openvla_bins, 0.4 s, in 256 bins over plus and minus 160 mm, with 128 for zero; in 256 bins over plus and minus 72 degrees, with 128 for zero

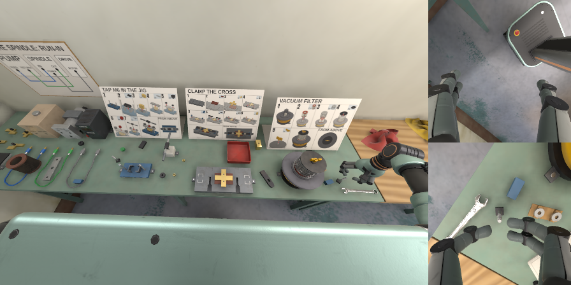R 662 167 703, 0 53 85, -68 -62 39, 22, tips 0 -21 129, 12 19 131, -12 19 130. L -328 420 654, 0 54 84, 75 56 -36, 126, tips 0 75 145, 12 -74 147, -12 -74 147. Base. Camera 1609, 0 -54 -84

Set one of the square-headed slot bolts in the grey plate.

128 132 134 128 128 128 45 128 128 128 128 128 128 128 128 128 128 128 128 128 128 128 255 128 128 128 128 128 128 128 128 128 128 128 128
